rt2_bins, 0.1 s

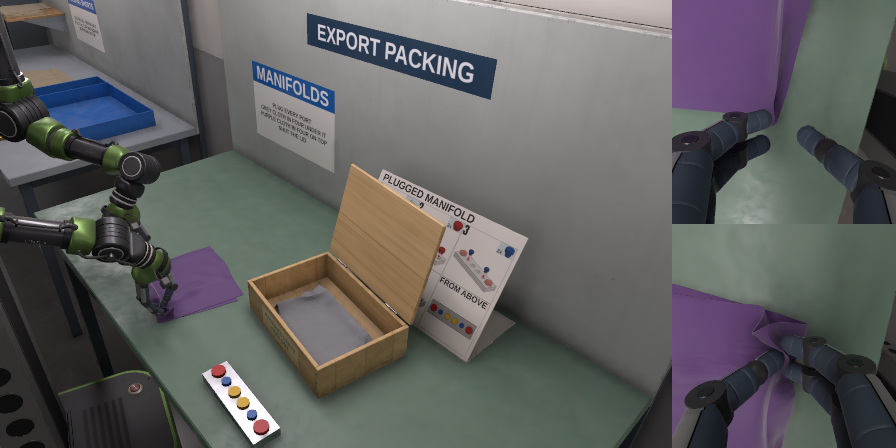R 268 -201 29, 0 -1 -100, -95 -32 0, 0, tips 0 -8 146, 12 6 147, -12 4 148. L 236 -22 76, 0 0 -100, -98 -21 0, 20, tips 0 19 145, 12 -18 147, -12 -18 146. Base. Camera 208 -1238 871, 38 75 -54, 89 -45 1

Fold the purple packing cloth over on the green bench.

0 127 128 128 128 128 128 255 128 118 132 128 136 131 128 137 131 128 128 128 128 128 128 213 128 128 128 128 128 128 128 128 128 128 128 128
